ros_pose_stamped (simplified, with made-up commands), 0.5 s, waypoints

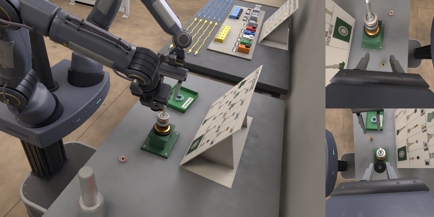R 491 -65 241, 0 50 -87, 100 0 0, 35. L 460 123 138, 0 -50 -87, -100 0 0, 60. Base. Camera 715 -659 747, -25 73 -64, 92 38 8
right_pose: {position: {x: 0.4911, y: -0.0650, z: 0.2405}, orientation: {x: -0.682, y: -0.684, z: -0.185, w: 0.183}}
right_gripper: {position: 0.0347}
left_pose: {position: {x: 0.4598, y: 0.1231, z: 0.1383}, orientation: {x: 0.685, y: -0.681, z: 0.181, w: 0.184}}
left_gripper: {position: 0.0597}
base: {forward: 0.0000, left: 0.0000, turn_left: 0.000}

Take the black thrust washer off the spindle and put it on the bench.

right_pose: {position: {x: 0.4847, y: -0.1357, z: 0.0791}, orientation: {x: -0.682, y: -0.684, z: -0.183, w: 0.183}}
right_gripper: {position: 0.0000}
left_pose: {position: {x: 0.4976, y: 0.0350, z: 0.1709}, orientation: {x: 0.684, y: -0.681, z: 0.182, w: 0.184}}
base: {forward: 0.0001, left: 0.0001, turn_left: 0.000}
